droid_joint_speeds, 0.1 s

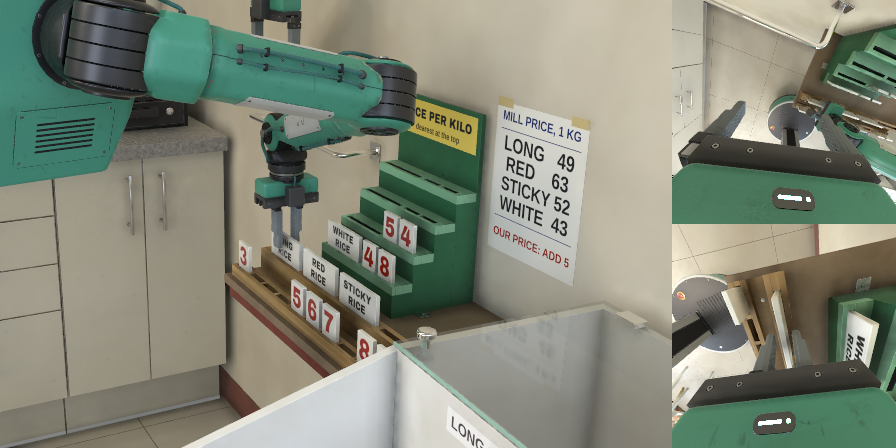R joints 78 13 -106 90 -103 71 1, 535 20 87, 0 -1 -100, 98 -17 0, 24. L joints 93 38 -79 91 -88 102 -127, 636 203 400, 0 0 -100, 0 -100 0, 110. Torso joints 751. Base. Camera -446 -1345 675, 60 74 -31, 78 -62 2

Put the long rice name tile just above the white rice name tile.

[0.00, -0.03, 0.00, -0.03, 0.02, 0.01, -0.01, 0.94, 0.00, 0.00, 0.00, 0.00, 0.00, 0.00, 0.00, 0.00, 0.000, 0.000, 0.000, 0.00]
